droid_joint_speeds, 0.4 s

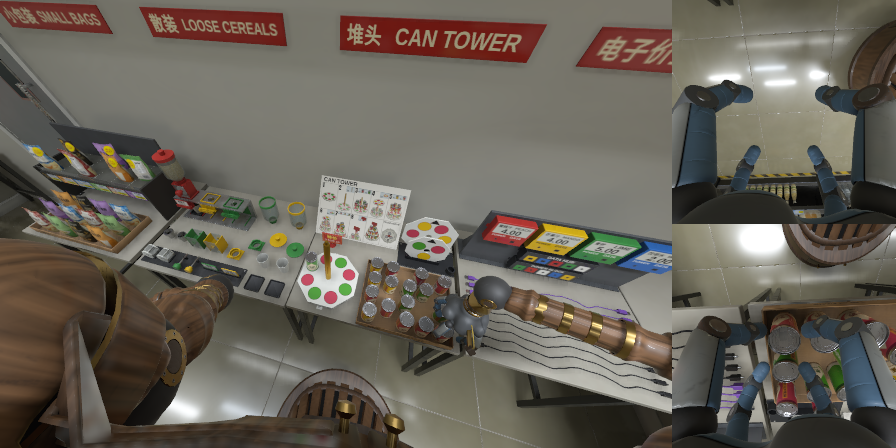R joints 74 78 -127 129 55 -71 25, 428 -313 109, 0 0 -100, 76 65 0, 73, tips 0 -46 179, 46 0 179, 0 46 179, -46 0 179. L joints 33 37 88 93 -37 -94 7, 80 782 27, 0 0 -100, 64 -77 0, 120, tips 0 70 179, 69 0 179, 0 -69 179, -69 0 179. Torso joints 453. Base. Camera 110 18 934, 63 15 -76, 23 -97 0

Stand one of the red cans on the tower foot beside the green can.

[0.00, -0.07, -0.07, -0.06, -0.08, 0.03, 0.00, 0.75, 0.000, 0.032, -0.001, -0.033, 0.000, 0.000, 0.000, -0.031, 0.000, 0.032, 0.000, 0.000, 0.00, 0.00, 0.00, 0.00, 0.00, 0.00, 0.00, 0.38, 0.000, 0.000, 0.000, 0.000, 0.000, 0.000, 0.000, 0.000, 0.000, 0.000, 0.000, 0.000, 0.000, 0.000, 0.000, 0.000]
